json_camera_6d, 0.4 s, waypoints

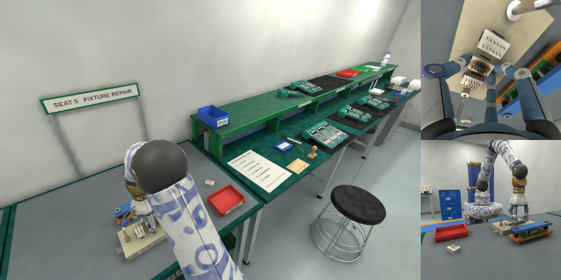R -242 318 755, 0 84 55, -59 -45 68, 34, tips 0 -48 147, 12 8 147, -11 7 148. Base. Camera 723, 0 -84 -54
{"arm": {"position": [-0.242, 0.318, 0.755], "rotation": [-0.809, 0.320, -0.492, -0.587, -0.447, 0.675], "gripper": 0.034, "thumb": [0.000, -0.048, 0.147], "index": [0.012, 0.008, 0.147], "middle": [-0.011, 0.007, 0.148]}, "base": [0.000, 0.000, 0.000]}

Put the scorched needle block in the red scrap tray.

{"arm": {"position": [-0.242, 0.318, 0.755], "rotation": [-0.807, 0.317, -0.498, -0.590, -0.445, 0.674], "gripper": 0.027, "thumb": [0.000, -0.048, 0.147], "index": [0.008, 0.004, 0.146], "middle": [-0.006, 0.004, 0.146]}, "base": [0.000, 0.000, 0.000]}
